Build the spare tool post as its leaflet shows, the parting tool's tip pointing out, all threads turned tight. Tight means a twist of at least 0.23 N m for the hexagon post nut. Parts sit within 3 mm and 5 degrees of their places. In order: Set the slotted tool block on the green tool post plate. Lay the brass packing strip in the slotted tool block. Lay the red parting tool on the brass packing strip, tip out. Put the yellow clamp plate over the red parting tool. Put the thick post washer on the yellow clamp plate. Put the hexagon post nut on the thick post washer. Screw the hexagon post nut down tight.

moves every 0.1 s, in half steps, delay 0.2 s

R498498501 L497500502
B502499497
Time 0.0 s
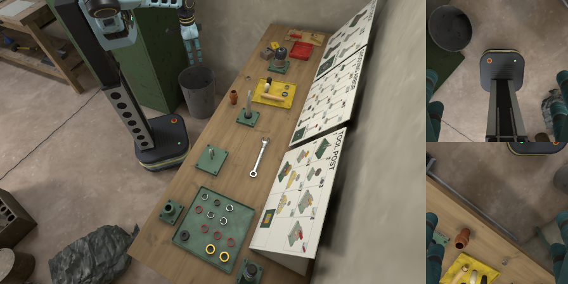C556 R465655473500600500474500596112t519434631i519566631m481566631r481434631e414571423 L454628562500600500526500404112t519566631i519434631m481434631r481566631e409586622

B506496489
B513492479
R501502497 B519488468
L506500494 B525484457
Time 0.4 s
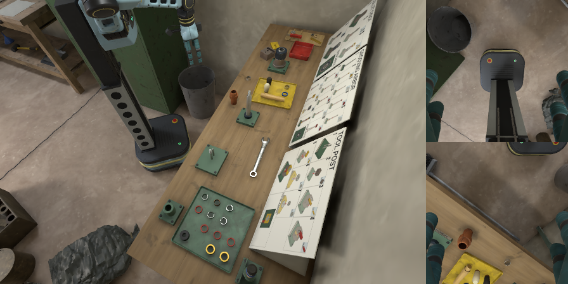C556 R465654470500600500477500597112t519434631i519566631m481566631r481434631e414571421 L458628559500600500523500403112t519566631i519434631m481434631r481566631e415586620

B530481448
B535477441
B538474434
B541472428
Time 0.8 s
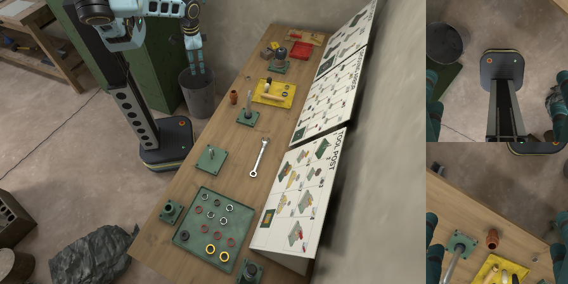C556 R472655446500600500494500600112t519434631i519566631m481566631r481434631e412571409 L480628534500600500506500400112t519566631i519434631m481434631r481566631e444586605

B543471424
B545469422
B546469421
B545469422
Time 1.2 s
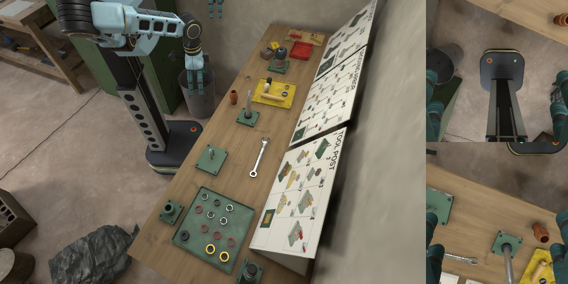C556 R472655413500600500517500598112t519434631i519566631m481566631r481434631e406571392 L501628498500600500483500402112t519566631i519434631m481434631r481566631e481586576

B543470424
B541471427
B539474432
B536477439
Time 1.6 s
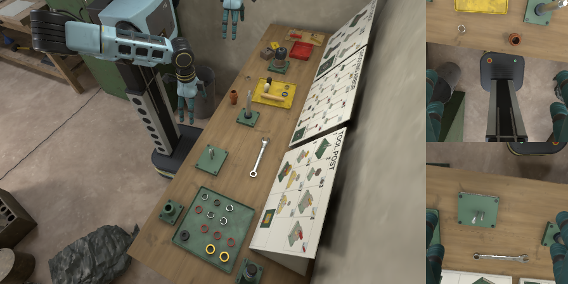C556 R465655382500600500539500592112t519434631i519566631m481566631r481434631e395571376 L512628457500600500461500408112t519566631i519434631m481434631r481566631e511586538

B531480447
B526483456
B520487466
B514491476
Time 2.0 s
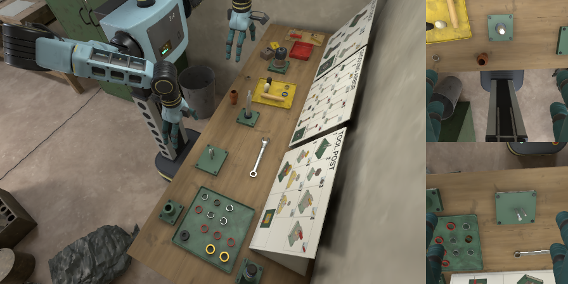C556 R458655363500600500552500586112t519434631i519566631m481566631r481434631e386571366 L515628432500600501449500414112t519566631i519434631m481434631r481566631e527586507

B508495486
hold
hold
hold
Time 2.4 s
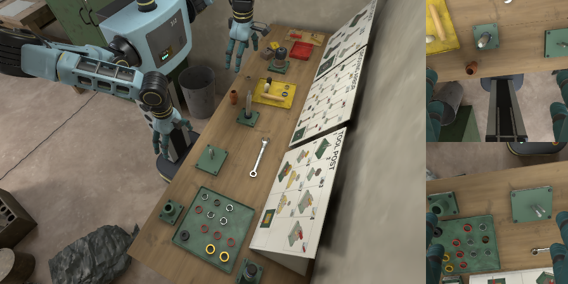C556 R454655358500600500556500583112t519434631i519566631m481566631r481434631e383571364 L515628423500600500444500417112t519566631i519434631m481434631r481566631e531586498

hold
hold
hold
hold
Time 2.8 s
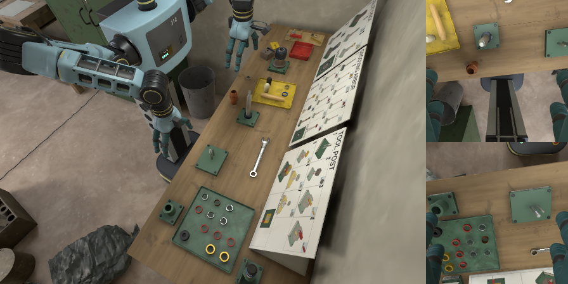C556 R455655358500600500556500583112t519434631i519566631m481566631r481434631e384571364 L515628424500600500444500417112t519566631i519434631m481434631r481566631e531586497

hold
hold
L509496532500484500500t500489500i500511500m500511500r500489500
L522494562500466500500t500488500i500512500m500512500r500488500
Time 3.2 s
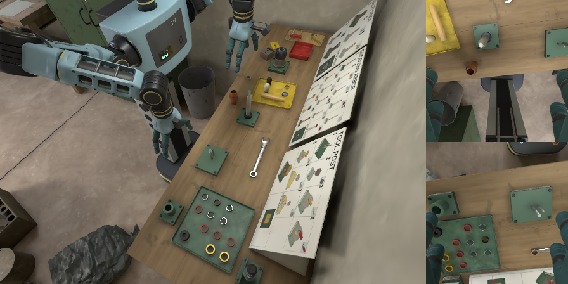C556 R455655358500600500556500583112t519434631i519566631m481566631r481434631e384571364 L515628424500600500445500417112t519566631i519434631m481434631r481566631e531586498

L535492597500448500500t500489500i500511500m500511500r500489500
L543494620500434500500t500491499i500510499m500510499r500490499
L547500634500428500500t500492501i500512502m500512502r500487502
L548508639501424502500t500497500i500503500m500503500r500497500
